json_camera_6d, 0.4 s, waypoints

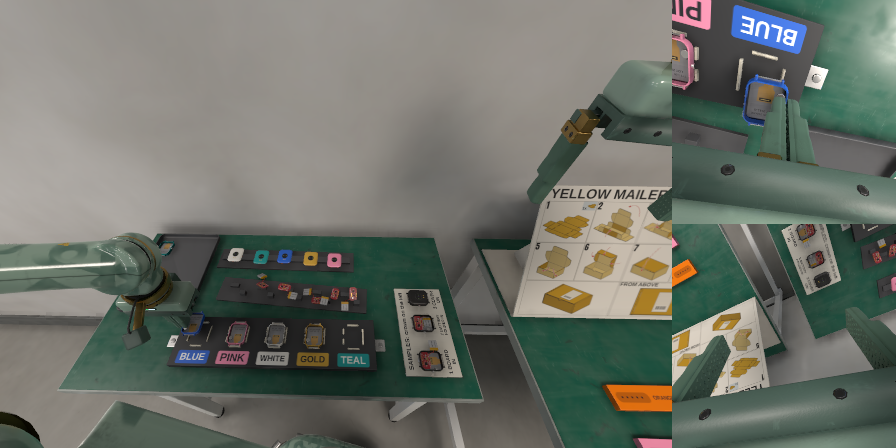R 282 -27 276, 0 68 74, -98 -16 15, 110. L -318 200 535, -2 69 73, -100 -1 -2, 0. Base. Camera 584, 0 -68 -74
{"right": {"position": [0.282, -0.027, 0.276], "rotation": [-0.221, 0.718, -0.660, -0.975, -0.163, 0.149], "gripper": 0.110}, "left": {"position": [-0.318, 0.200, 0.535], "rotation": [0.006, 0.727, -0.687, -1.000, -0.010, -0.020], "gripper": 0.000}, "base": [0.000, 0.000, 0.000]}

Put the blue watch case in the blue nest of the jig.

{"right": {"position": [0.282, -0.028, 0.276], "rotation": [-0.221, 0.718, -0.660, -0.975, -0.163, 0.149], "gripper": 0.110}, "left": {"position": [-0.309, 0.213, 0.532], "rotation": [-0.012, 0.726, -0.688, -1.000, -0.027, -0.010], "gripper": 0.000}, "base": [0.000, 0.000, 0.000]}
